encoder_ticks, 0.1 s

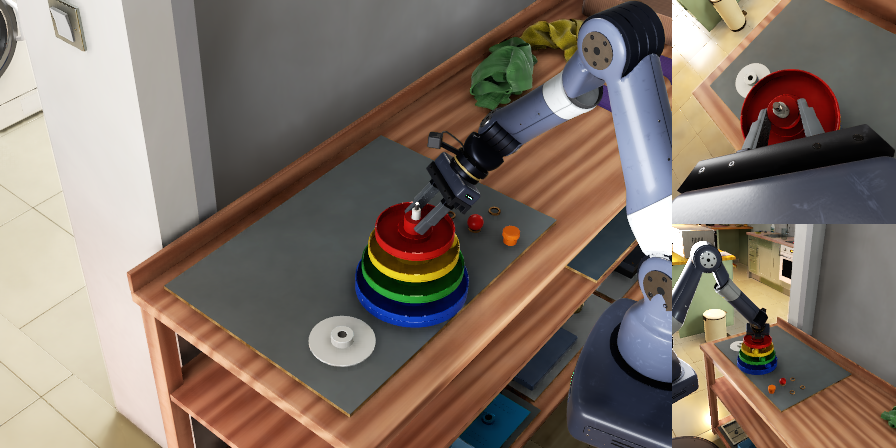R joints 28 40 99 63 46 61, 531 -87 182, 49 46 -74, 69 -72 0, 41. Torso joints 524. Base. Camera 63 1135 1280, 35 -67 -65, -89 -46 0
2364,2498,3173,2762,2568,2742,41,524,0,0,2048

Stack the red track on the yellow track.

2360,2501,3173,2758,2563,2747,56,523,0,0,2048
